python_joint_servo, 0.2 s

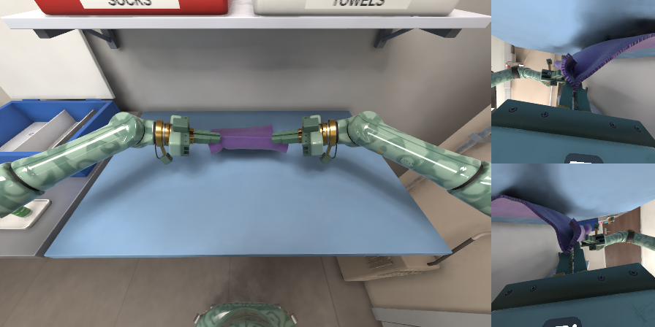R joints 75 51 -69 100 141 -43 123, 572 -90 909, 21 93 -31, -98 20 -7, 4. L joints 74 51 -68 100 141 -42 123, 572 88 910, 22 -93 -29, 98 20 7, 5. Torso joints 202. Base. Head 0 50. Camera 206 0 1229, 64 0 -77, 0 -100 0
right.servo_j([1.307, 0.892, -1.196, 1.740, 2.463, -0.745, 2.155])
right.gripper.move(0.004)
left.servo_j([1.295, 0.890, -1.187, 1.747, 2.459, -0.726, 2.140])
left.gripper.move(0.005)
torso.move(0.202)
base.move(0.000, 0.000, 0.000)
head.move(-0.001, 0.873)

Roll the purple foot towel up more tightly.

right.servo_j([1.276, 0.989, -1.156, 1.935, 2.378, -0.551, 2.147])
right.gripper.move(0.000)
left.servo_j([1.261, 0.986, -1.144, 1.939, 2.377, -0.535, 2.129])
left.gripper.move(0.000)
